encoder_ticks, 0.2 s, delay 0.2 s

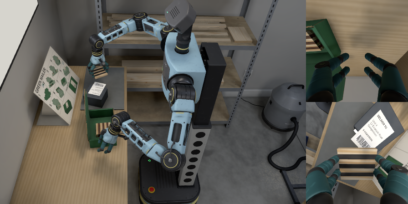R joints 71 62 -83 96 80 -81 4, 485 -321 155, 1 0 -100, 87 50 1, 78, tips 18 -47 131, 19 48 131, -19 47 131, -19 -47 131. L joints 7 53 -30 128 31 -81 -43, 432 236 125, 42 0 -91, 0 100 0, 35, tips 19 25 131, 19 -26 131, -19 -25 131, -19 26 131. Torso joints 786. Base. Camera 320 1122 1324, -10 -70 -70, -100 7 6
2859,2752,1101,3137,2957,1128,2095,78,18,-47,131,19,48,131,-19,47,131,-19,-47,131,2130,2651,1703,3503,2398,1127,1564,35,19,25,131,19,-26,131,-19,-25,131,-19,26,131,786,0,0,2048

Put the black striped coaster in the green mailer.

2886,2628,1098,3217,2944,1069,2095,63,18,-28,131,19,19,129,-19,19,129,-19,-21,130,2130,2652,1704,3504,2399,1128,1564,35,19,26,131,19,-25,131,-19,-25,131,-19,26,131,786,0,0,2048
